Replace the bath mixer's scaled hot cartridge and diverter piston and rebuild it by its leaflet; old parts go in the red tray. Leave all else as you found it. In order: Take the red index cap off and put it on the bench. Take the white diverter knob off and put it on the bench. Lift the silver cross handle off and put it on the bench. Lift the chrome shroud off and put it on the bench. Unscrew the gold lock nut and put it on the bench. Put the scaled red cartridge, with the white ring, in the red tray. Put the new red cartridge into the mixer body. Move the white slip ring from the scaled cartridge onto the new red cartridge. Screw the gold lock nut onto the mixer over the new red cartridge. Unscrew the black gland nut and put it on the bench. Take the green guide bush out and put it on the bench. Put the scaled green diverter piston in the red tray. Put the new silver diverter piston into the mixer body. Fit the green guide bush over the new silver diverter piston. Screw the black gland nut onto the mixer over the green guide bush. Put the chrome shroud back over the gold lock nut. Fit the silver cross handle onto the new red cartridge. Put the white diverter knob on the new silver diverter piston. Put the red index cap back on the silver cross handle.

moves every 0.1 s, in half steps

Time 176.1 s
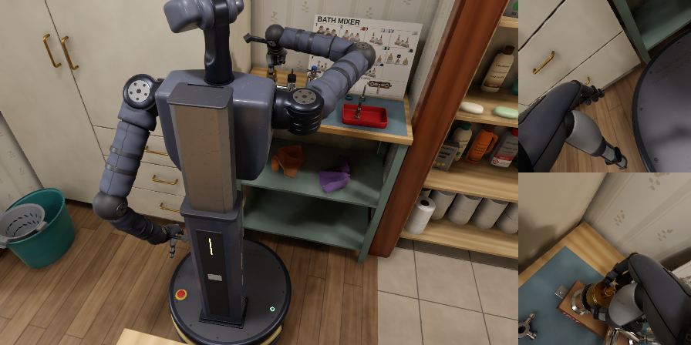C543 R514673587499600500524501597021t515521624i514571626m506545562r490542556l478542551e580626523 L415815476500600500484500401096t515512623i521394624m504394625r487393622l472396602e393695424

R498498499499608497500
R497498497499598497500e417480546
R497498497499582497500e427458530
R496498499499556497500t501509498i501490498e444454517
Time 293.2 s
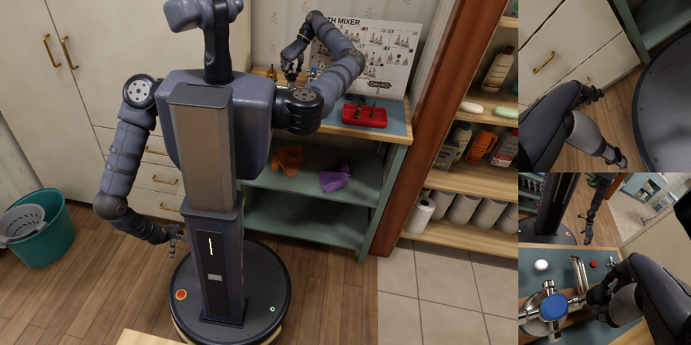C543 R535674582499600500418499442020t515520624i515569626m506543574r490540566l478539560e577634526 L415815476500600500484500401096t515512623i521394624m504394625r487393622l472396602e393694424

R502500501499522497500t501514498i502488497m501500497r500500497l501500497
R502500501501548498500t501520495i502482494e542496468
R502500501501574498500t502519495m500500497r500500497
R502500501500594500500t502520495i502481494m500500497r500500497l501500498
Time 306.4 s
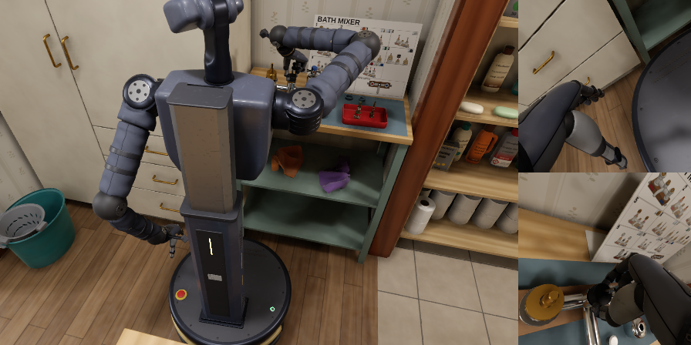C543 R535675582499600500579501561017t515524624i515569625m507545563r490543556l478541551e583615518 L415815476500600500484500401096t515512623i521394624m504394625r487393622l472396602e393695424

R498498499499548497500t501507499i501493499e460494531
R497500501499520497500t501500500i499500500
R497500501t501498500i500501500
Rt501497500i500502500
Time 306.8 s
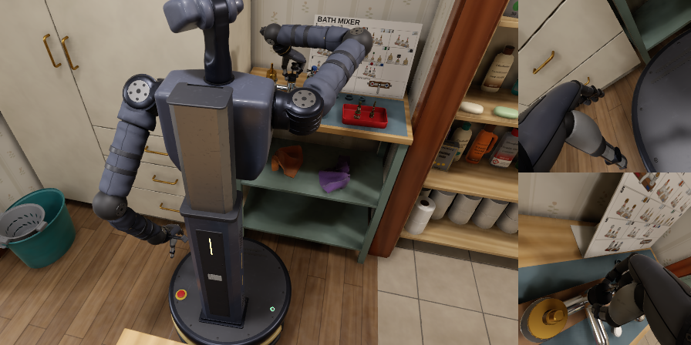C543 R535675582500600500587500549021t515523624i514572625m507545563r490543556l478541551e577615522 L415815476500600500484500401096t515512623i521394624m504394625r487393622l472396602e393695424

R500500500500500500500t500496500i500502500
Rt500497500
hold
hold
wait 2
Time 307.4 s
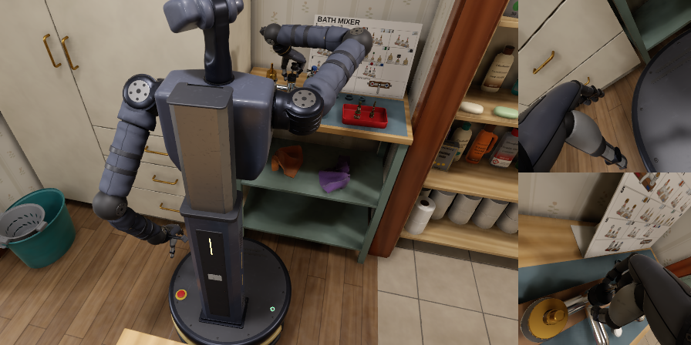C543 R535675582500600500587500549025t515519624i514573625m507545563r490543556l478541551e577615522 L415815476500600500484500401096t515512623i521394624m504394625r487393622l472396602e393695424

R500500500500482500500
R500500500500454500500
R503500499500428500500
R503500499500408500500e564506441
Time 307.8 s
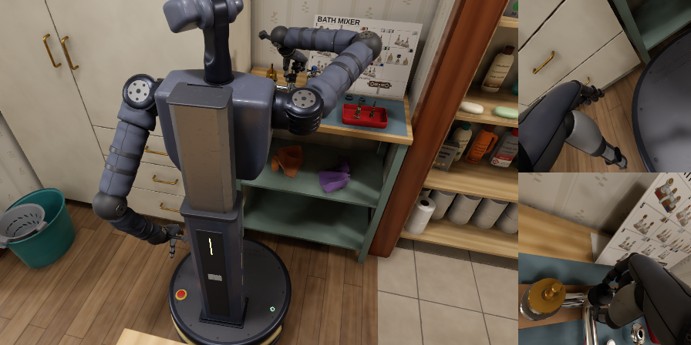C543 R535675582500600499562501579025t515519624i514573625m507545563r490543556l478541551e584616518 L415815476500600500484500401096t515512623i521394624m504394625r487393622l472396602e393695424

R501500498499396502500m500499505r500499504l500499503
R500498500501392503500i500501500m500498507
R500500500501400503500i501501500m500498507r500497504e549520442
R500500500502408501500m500500506r500499505l501498503e535506453
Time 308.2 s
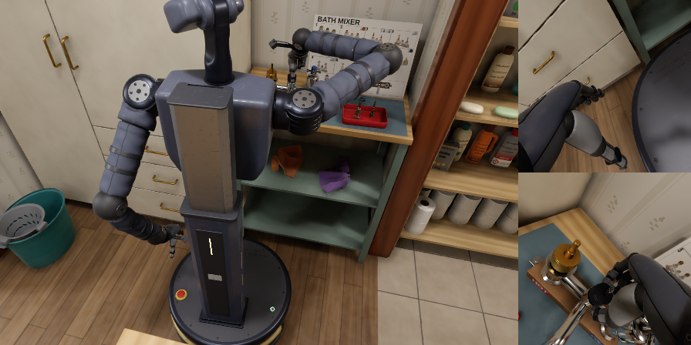C543 R535675582500600499499501600024t515519624i514574625m507543569r490541560l478540554e596619505 L415815476500600500484500401096t515512623i521394624m504394625r487393622l472396602e393695424

R500498500502414501500l501498503
R500498500501418503500r500500502
R499500502499420502500r500500501l500500502
R499500502500418500500e500550513
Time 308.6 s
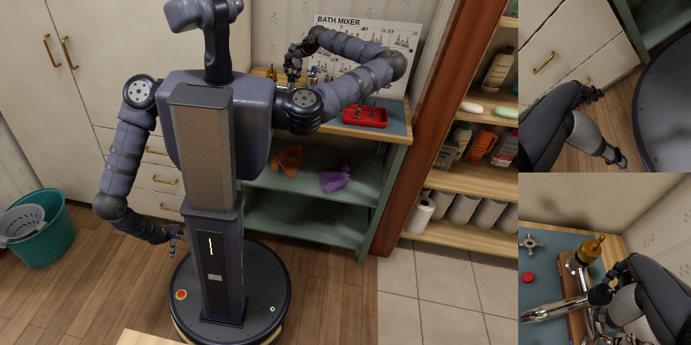C543 R535674582501600499436501576025t515519624i515574625m507544573r490540564l478539558e600623501 L415815476500600500484500401096t515512623i521394624m504394625r487393622l472396602e393695424

R499500502500414500500e491570527
R502502501499410502500r500500501
R500502500499402502500m500500501l501500501
R500500500502396501500r500500501
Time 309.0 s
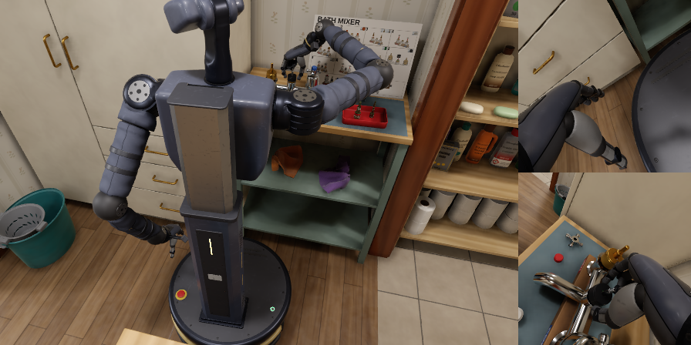C543 R535675582500600499402500518025t515519624i515574625m507544573r490540565l479539559e595634509 L415815476500600500484500401096t515512623i521394624m504394625r487393622l472396602e393695424

R498500499502394501500r500500501
R498500499500398500500t500505500i500495500e425488572
R498500499499412497500
R500498500501432498500i500495500
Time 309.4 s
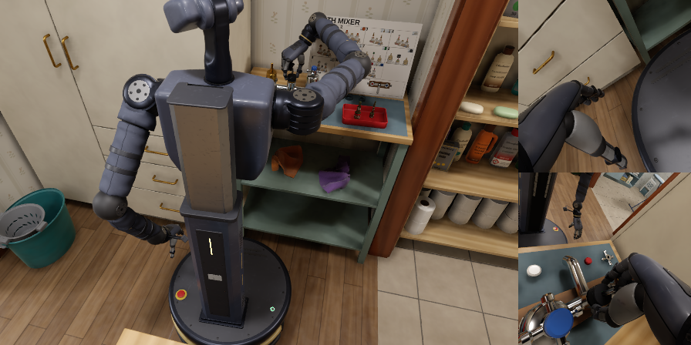C543 R535675582499600500413499451020t515522624i515570625m507544574r490540566l479539559e581634523 L415815476500600500484500401096t515512623i521394624m504394625r487393622l472396602e393695424

R500500500501462498500t500499500i500495500
Ri500495500
Rt500506499i501496499
R502500501499506497500t500514497i501490497m500500498r500500498l500501498
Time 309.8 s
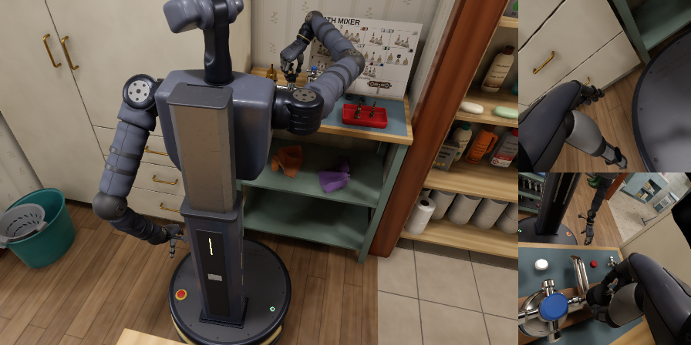C543 R535674582499600500418499442019t515522624i515568626m507544574r490540566l479539559e576634526 L415815476500600500484500401096t515512623i521394624m504394625r487393622l472396602e393695424

R502500501501530498500t501520495i502483495m500500497r500500497l500500497
R502500501501556498500i502482495m500500497r500500497l501500497e549500461
R503500499500582500500t502519496m500500497r500500497l501501498
R500500500500600500500m500500497r500500497l501501498
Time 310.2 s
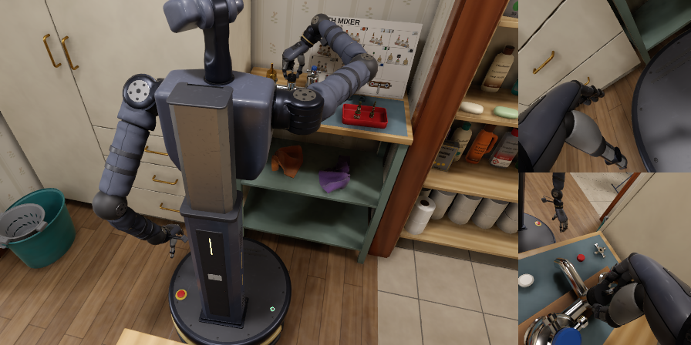C543 R535675582500600499401500486017t514524624i515568625m507544570r490540562l479540555e585634519 L415815476500600500484500401096t515512623i521394624m504394625r487393622l472396602e393694424

R500500500500606500500m500500497r500500497l500500498e570490424
R501500498502606501500m500500497r500500497l500500498
R501500498502600501500e544466439
R500500500502592501500m500500497r500501497l500501498
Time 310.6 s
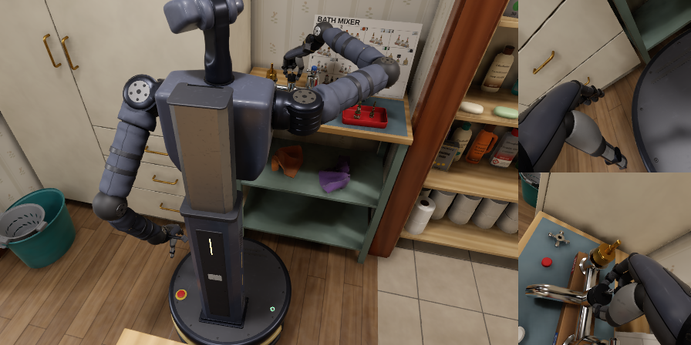C543 R535675582500600499418501557017t514524624i515568625m507544566r490540559l479540553e598630505 L415815476500600500484500401096t515512623i521394624m504394625r487393622l472396602e393695424

R500500500500588500500
R501500498500584500500
R498500499502584501500m500501498r499501499l500501499e497462495
R498500499500584500500
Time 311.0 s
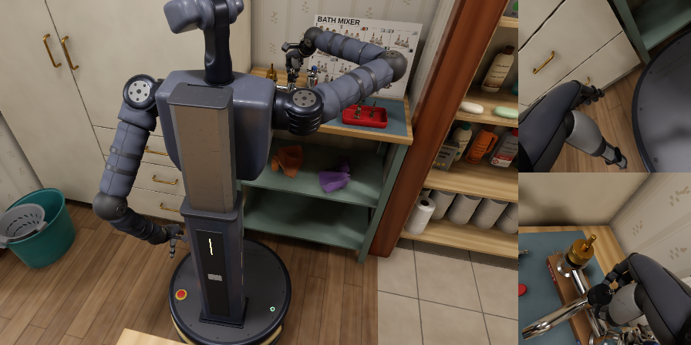C543 R535675582499600500467500594017t514524624i515568625m507545563r490542557l478541551e600623501 L415815476500600500484500401096t515512623i521394624m504394625r487393622l472396602e393695424

R498500499501582498500e480466523
R498500499501588498500t504518495r500502499
R498500499501598498500
R498500499499604497500e441474565
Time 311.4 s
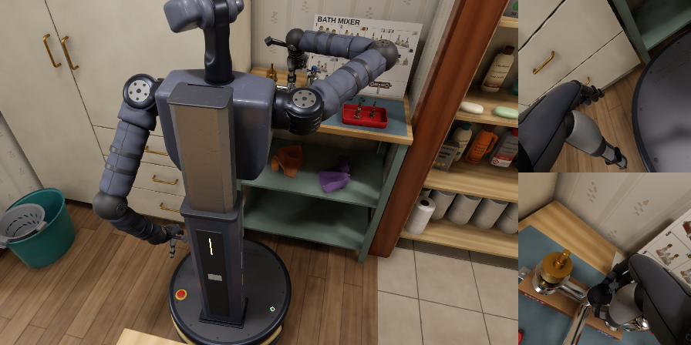C543 R535675582499600500533500594017t514524624i515569625m507545563r490543556l478542551e594618508 L415815476500600500484500401096t515512623i521394624m504394625r487393622l472396602e393695424

R498500499499608497500
R498498499499600497500e427486566
R498498499499582497500
R498500499499554497500t502509498i502490498
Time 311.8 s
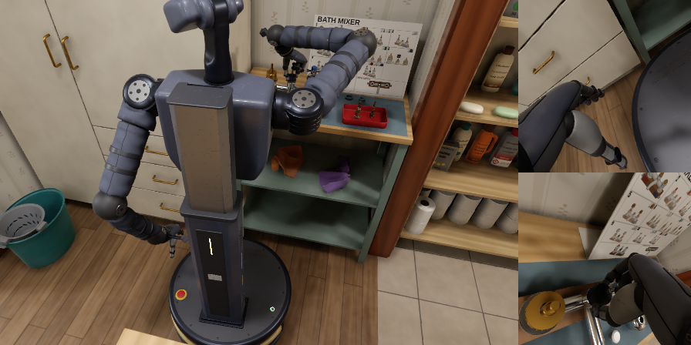C543 R535675582499600500581501558017t514524624i515569625m507545563r490543556l478542551e580615520 L415815476500600500484500401096t515512623i521394624m504394625r487393622l472396602e393695424

R498500499501524498500t500500501i500499500
Rt500499500i500501500
R498500499498502499500t501497500i500502500
Rt501496500i500503500
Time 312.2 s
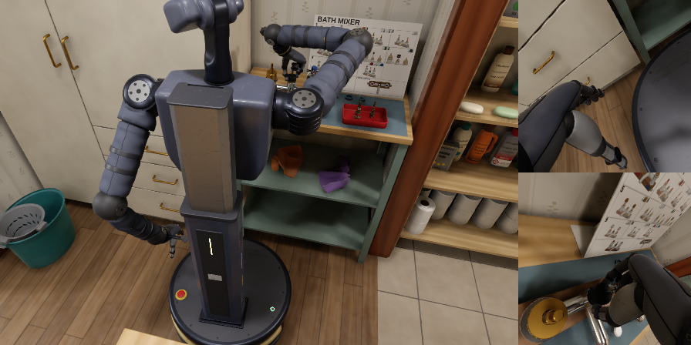C543 R535675582500600500587500549022t515522624i515572626m507545563r490543556l478542551e578615522 L415815476500600500484500401096t515512623i521394624m504394625r487393622l472396602e393695424

R500500500500500500500t500496500i500504500m500499503r500499502l500499501
R500500500t500498500m500499507r500496504l501497503
Rm500498507r500499505l500498505
Ri500500499m499500506r500499503l500499503
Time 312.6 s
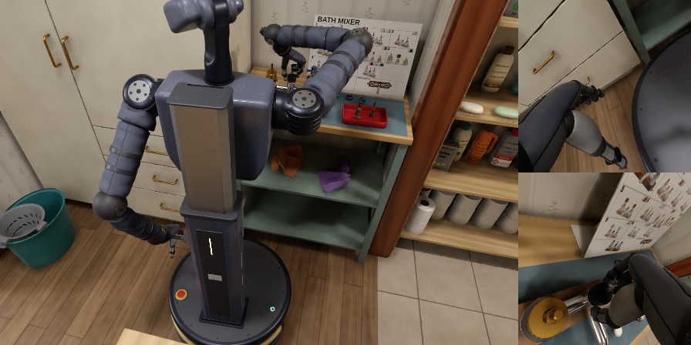C543 R535675582500600500587500549025t515519624i515575626m507543569r490541560l478539554e577615522 L415815476500600500484500401096t515512623i521394624m504394625r487393622l472396602e393695424

Ri500499500m499500505r500500502l500500502
Rr500500502l501500502
Rr500500502
Rr500500502l501500502
Rr500500502l500500502
Rr500500502
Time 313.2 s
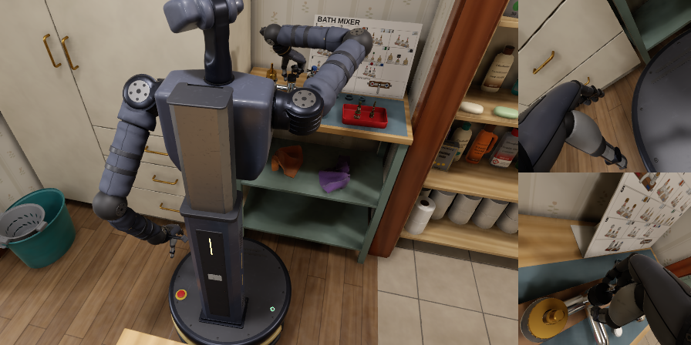C543 R535675582500600500587500549025t515519624i515575626m506543574r490541564l479539558e577615522 L415815476500600500484500401096t515512623i521394624m504394625r487393622l472396602e393695424

R500500500500486500500r500500502l500500502
R500500500500460500500e524494478
R502500501500434500500
R503500499500410500500
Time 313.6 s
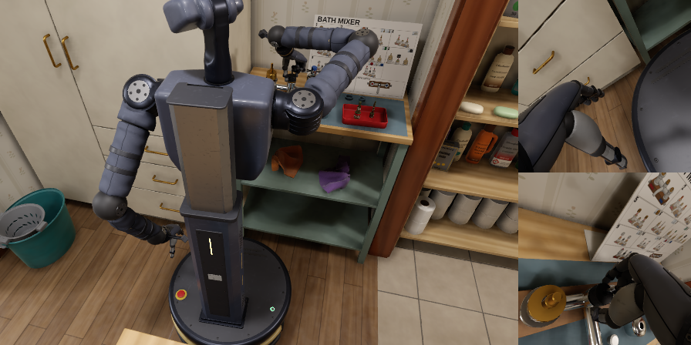C543 R535675582500600500571500571025t515519624i515575626m506543574r490541566l479539560e583615518 L415815476500600500484500401096t515512623i521394624m504394625r487393622l472396602e393695424

R500500500499398502500m500501501e568514434
R500500500499394502500
R500498500502398501500
R501498498502406501500e537512451
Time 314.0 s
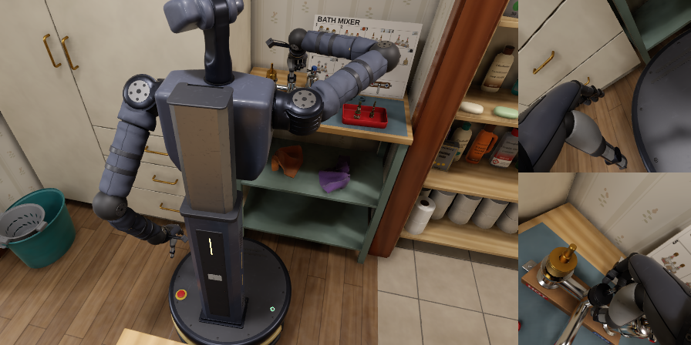C543 R535675582501600499511501599025t515519624i515575626m506544574r490541566l479539560e596619505 L415815476500600500484500401096t515512623i521394624m504394625r487393622l472396602e393695424

R500500500501414503500
R499498502501418503500
R499500502499420502500
R500500500499420502500e501542509
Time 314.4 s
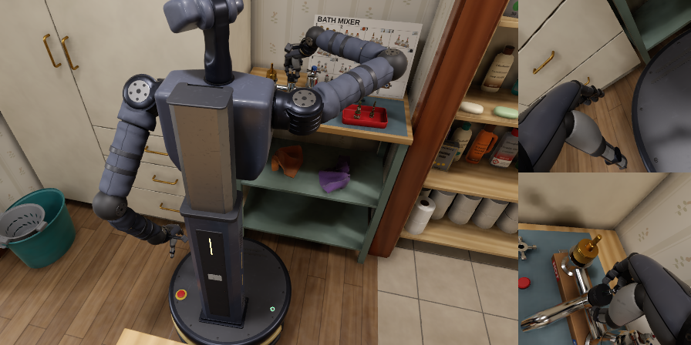C543 R535675582501600500444501583025t515519624i515575626m506544574r490541566l479539560e600623501 L415815476500600500484500401096t515512623i521394624m504394625r487393622l472396602e393695424

R500500500499416502500e495566522
R502500501500410500500
R502502501500404500500
R499502502500398500500
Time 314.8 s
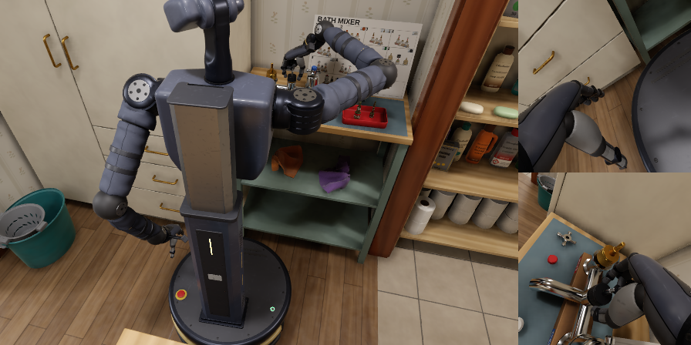C543 R535675582500600500405500531025t515519624i515575626m506544574r490541566l479539560e596633508 L415815476500600500484500401096t515512623i521394624m504394625r487393622l472396602e393694425

R497500501500394500500
R498500499500394500500t500504500i500495500e427498575 Le498500499
R500500500500408500500t500505500i500493500
R500498500501428498500t500505500i500493500
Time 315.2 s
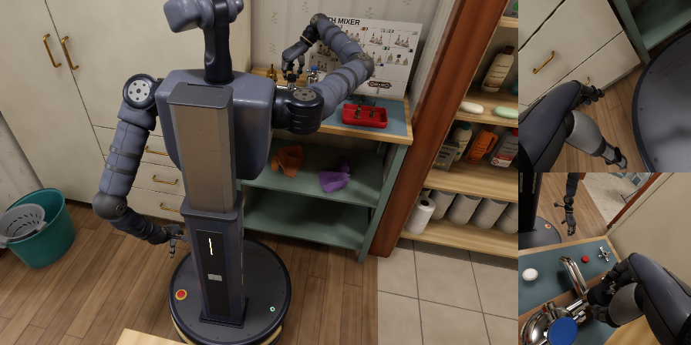C543 R535675582499600500406499465022t515521625i515573626m506544574r490541566l479539560e581635523 L415815476500600500484500401096t515512623i521394624m504394625r487393622l472396602e392695424

R500500500501458498500t501500500i500493500
R500500500501484498500t500504499i500495499l500500499
Rt500512498i502489497m500500498r500500498l500501498
R502500501499502497500t500519495i503483494m500500497r500500497l501500497
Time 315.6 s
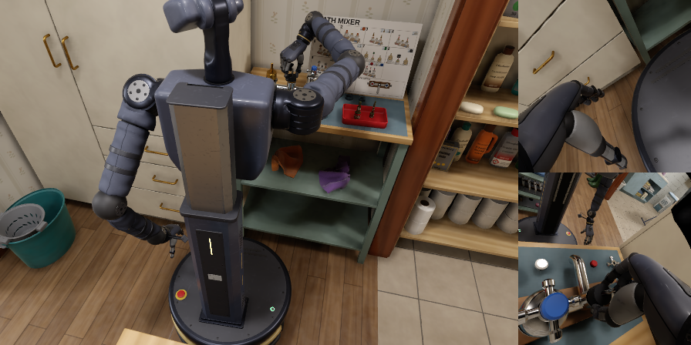C543 R535675582499600500418499442019t516522625i515568626m506544574r490541565l478539559e577635526 L415815476500600500484500401096t515512623i521394624m504394625r487393622l472396602e392694424

R502500501499524497500t500520495i503481494m500500497r500500497l501501497e520494484
R502500501501550498500m500500497r500500497 Le503500497
R503498499501578498500t501519495m500500497r500500497l501500498e564500446
R503498499500598500500t502519495m500500497r500500497l500500498
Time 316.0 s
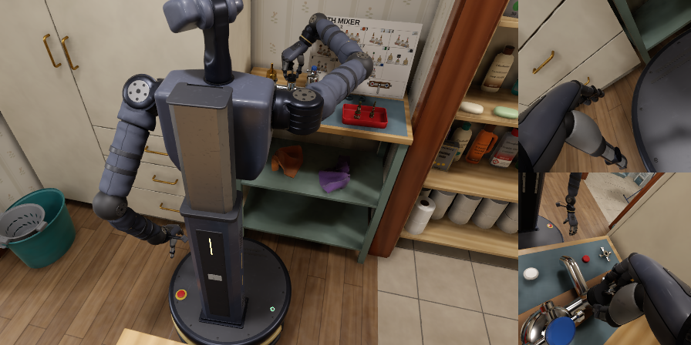C543 R535675582501600500404501473017t513523624i516568625m506544570r490541561l479540556e584634520 L415815476500600500484500401096t515512623i521394624m504394625r487393622l472396602e393695424

R502500501502606501500m500500497r500500497l500500498e571488425
R500498500502606501500
R501498498502600501500t504519495m500500497r500501497l500501498
R500498500502592501500e531462451
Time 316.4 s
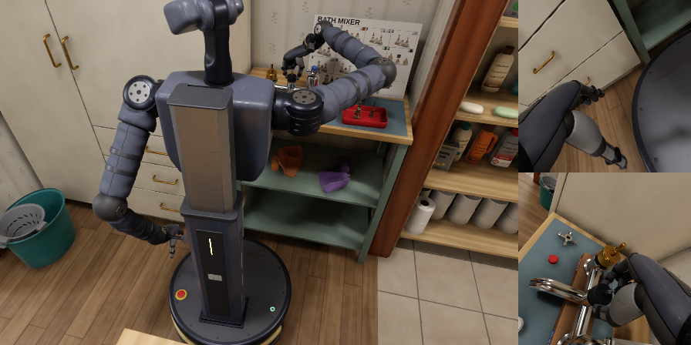C543 R535675582501600499411501546017t513524624i515568625m506544566r490541558l479540553e597631506 L415815476500600500484500401096t515512623i521394624m504394625r487393622l472396602e393695423

R500498500502586501500m500500497l500501498
R501498498502584501500
R499498497502584501500t504519495m500501498r499501499l500501499
R499498497500582500500e490460505
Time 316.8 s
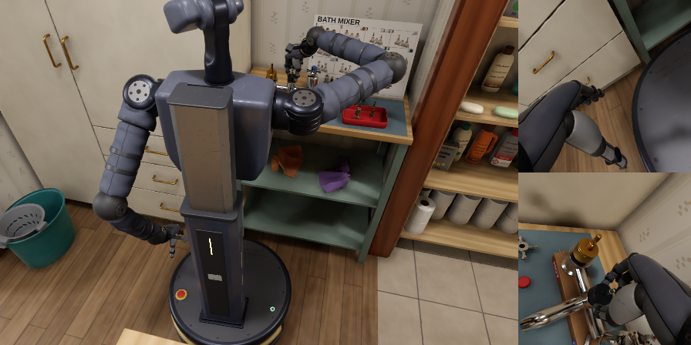C543 R535675582500600500456500590017t514524624i515568625m506545563r490542556l478541551e600624501 L415815476500600500484500401096t515512623i521394624m504394625r487393622l472396602e393695424

R498498499500582500500
R498498499501586498500
R498498499501596498500e458474549
R498498499501604498500
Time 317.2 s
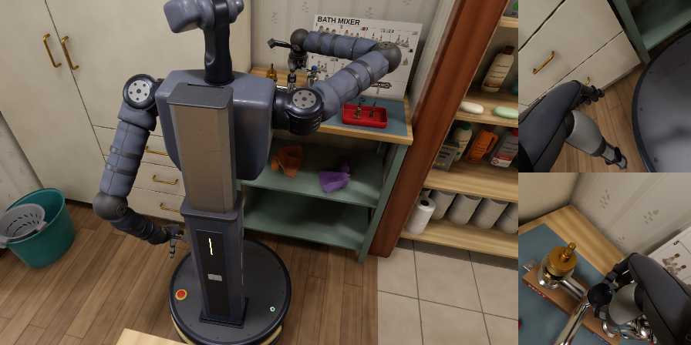C543 R535675582499600499509501600018t514524624i515569625m506545563r490542556l478542551e594618507 L415815476500600500484500401096t515512623i521394624m504394625r487393622l472396602e393695424

R498498499501606498500e433476568
R496498499499602497500
R496498499499586497500
R496498499499564497500t503512498i502487497e451492539
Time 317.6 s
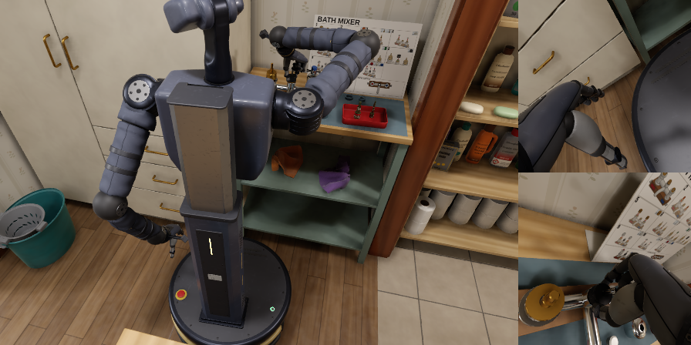C543 R535675582500600500579500562018t514524624i515568625m506545563r490542556l478542551e581615520 L415815476500600500484500401096t515512623i521394624m504394625r487393622l472396602e393695424

R498498499500534500500t501503500i500497500
R497498501500512500500t500499500i500501500
Rt500498500i500502500
R498500499t500497500i500503500
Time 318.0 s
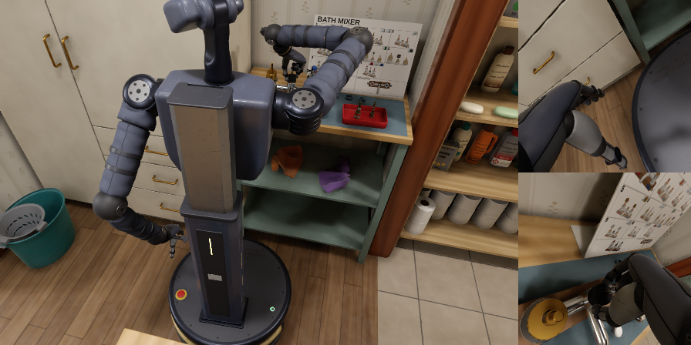C543 R535675582499600500587500549021t514522624i515571626m506545563r490542556l478542551e577614522 L415815476500600500484500401096t515512623i521394624m504394625r487393622l472396602e393695424

Rt500496500i500503500
hold
hold
Ri500501500m500500501
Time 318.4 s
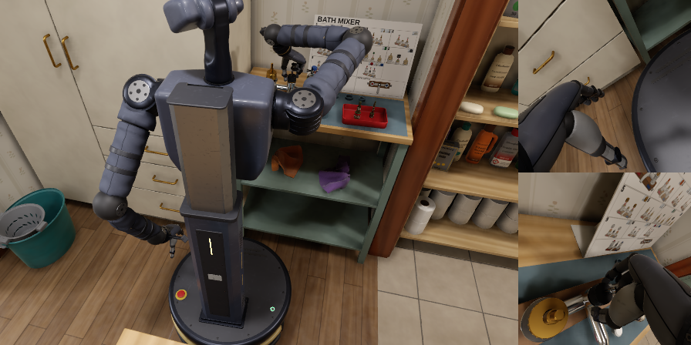C543 R535675582500600500587500549026t514519624i515574626m506545563r490542556l478542551e577614522 L415815476500600500484500401096t515512623i521394624m504394625r487393622l472396602e393695424

Rt501500500m500499504r500500503l501498502
hold
hold
R500500500500492500500r500499501l500500501
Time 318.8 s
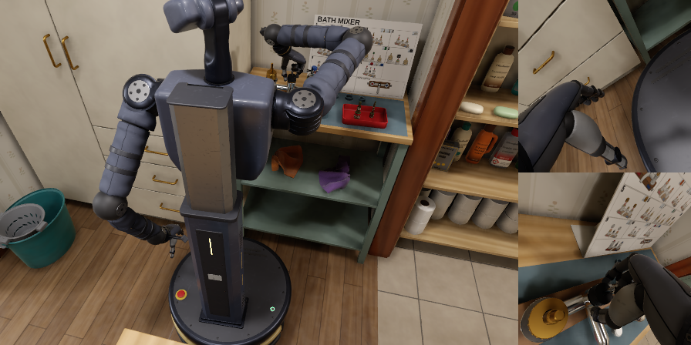C543 R535675582500600500587500549026t515519624i515575626m506544566r490542559l479540553e577614522 L415815476500600500484500401096t515512623i521394624m504394625r487393622l472396602e393695424

R500500500500468500500
R502500501500442500500
R502500501500418500500
R501500498500400500500e568510436
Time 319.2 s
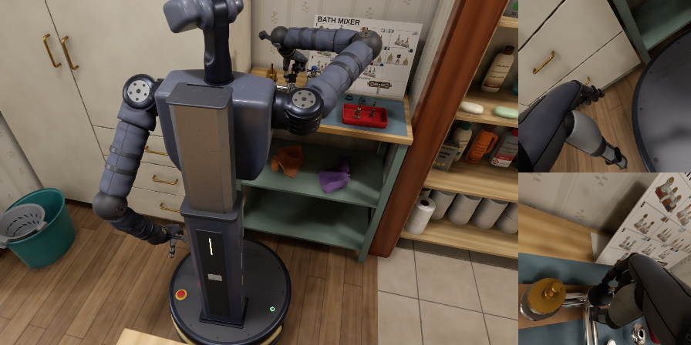C543 R535675582500600499562500579026t515519624i515575626m506544566r490541559l478540554e585615516 L415815476500600500484500401096t515512623i521394624m504394625r487393622l472396602e393695424

R501500498500394500500m500500501
R500498500501396503500
R500500500501404503500e540516448
R500500500501412503500
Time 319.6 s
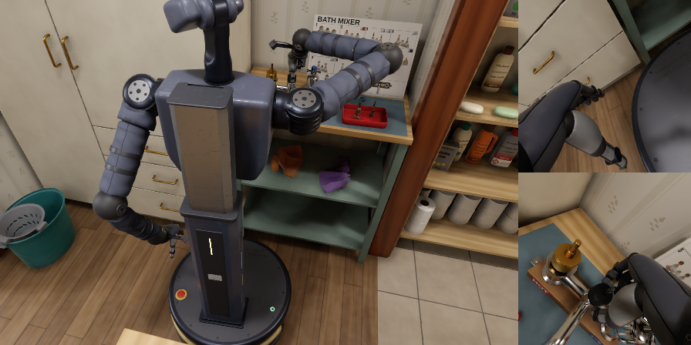C543 R535675582500600499491501600026t515519624i515575626m506544567r490541559l478540554e597619503 L415815476500600500484500401096t515512623i521394624m504394625r487393622l472396602e393695424

R499498502499416502500
R499500502500420500500
R499500502502420501500
R500500500502416501500e496556520
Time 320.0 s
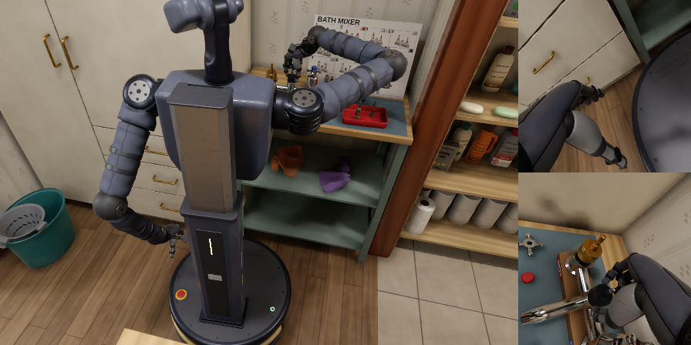C543 R535675582500600499442501581026t515519624i515575626m506544567r490541559l478540554e599624501 L415815476500600500484500401096t515512623i521394624m504394625r487393622l472396602e393695424

R500500500500412500500e487568532
R502502501500406500500
R500502500500400500500m500500499
R498502499500394500500m500500501r500500502l500500501
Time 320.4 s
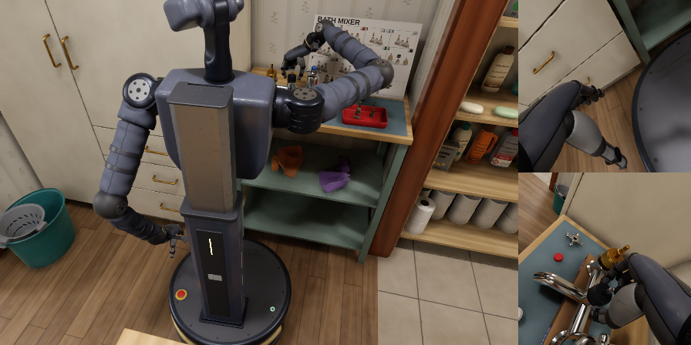C543 R535675582500600500402500518026t515519624i515575626m506544567r490541559l478540554e594635511 L415815476500600500484500401096t515512623i521394624m504394625r487393622l472396602e393694425

R498500499500392500500t500501500i500497499m500499507r500499505l501499505e428500577 Le498500499
R500500500500404500500t500505500i500493499r500499506l501499506
R500498500501422498500i500494500m500500505e436484554
R500498500501448498500t500505500i500496500
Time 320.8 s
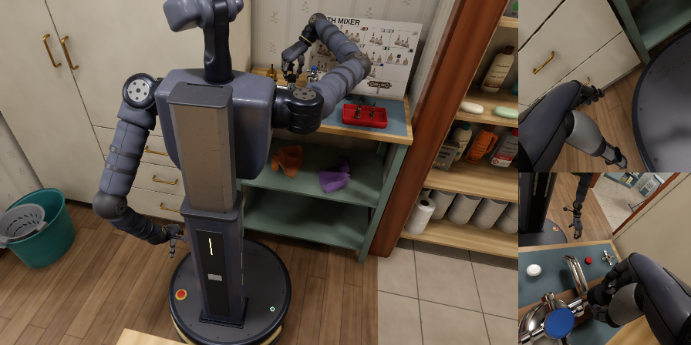C543 R535675582498600500410499456020t515521624i515570625m506543573r490540565l479539559e579634524 L415815476500600500484500401096t515512623i521394624m504394625r487393622l472396602e393694425

Rt500501500i499500500
Rt501508498i501493498m500500499r500500499l500500499
R500500500499500497500t501514497i502486497m500500497r500500497l500500497
Rt501519495i503482495l501500497
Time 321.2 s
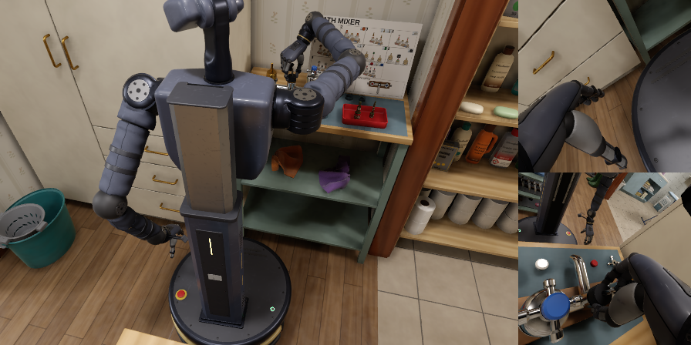C543 R535675582499600500418499442018t516523624i515569625m506543573r490540565l478539558e577634526 L415815476500600500484500401096t515512623i521394624m504394625r487393622l472396602e393694425

R500498500m500500497r500500497l501501497
R500498500501516498500t500519495i502482495m500500497r500500497l501501497
R500500500501540498500m500500497
R503500499502568501500m500500497r500501497l500500498
